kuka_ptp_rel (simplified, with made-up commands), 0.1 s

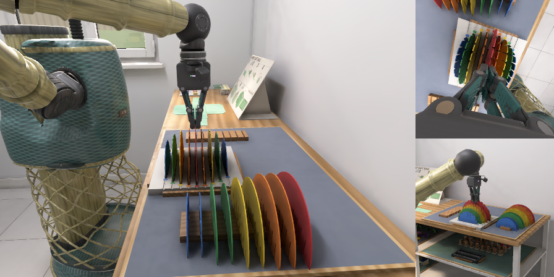R joints 147 54 45 120 -63 -82 124, 598 -284 161, 1 -3 -100, -96 -29 0, 2. Torso joints 466. Camera 781 -879 364, -22 90 -38, 97 24 -1

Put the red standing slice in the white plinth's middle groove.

PTP_REL {A1 -0.19, A2 -0.11, A3 -0.19, A4 0.21, A5 -0.20, A6 0.41, A7 0.20}
GRIP(0.0)
